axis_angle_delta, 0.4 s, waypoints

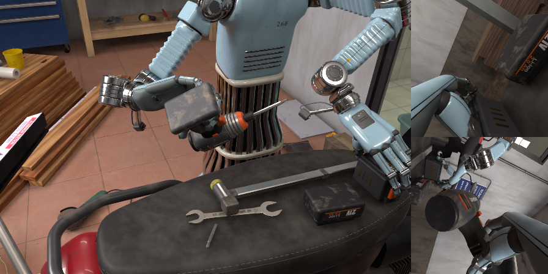R 570 -406 223, 96 -15 -24, 23 90 37, 35, tips 17 63 128, 25 115 128, 7 115 127, -11 117 122, -26 115 106. L 658 18 61, 0 42 -91, -100 1 0, 108, tips 19 -26 127, 26 -158 126, 6 -154 127, -11 -153 123, -28 -150 106. Camera 1140 -594 598, -78 29 -55, 35 94 0

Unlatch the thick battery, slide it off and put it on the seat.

right position: -0.5 -0.3 0.0; rotation: -0.85 -0.52 -0.08 16.8; gripper: 2.0; thumb: 0.1 1.2 -0.2; index: 0.0 -0.9 -0.2; middle: 0.0 -0.4 -0.1; ring: -0.1 -0.4 0.0; little: -0.1 -0.2 0.0
left position: -0.2 0.1 0.0; rotation: -0.38 -0.79 0.48 0.1; thumb: -0.2 1.7 -0.8; index: -0.1 -1.5 -0.9; middle: 0.0 -1.7 -0.8; ring: 0.0 -1.8 -1.0; little: 0.0 -1.4 -1.3
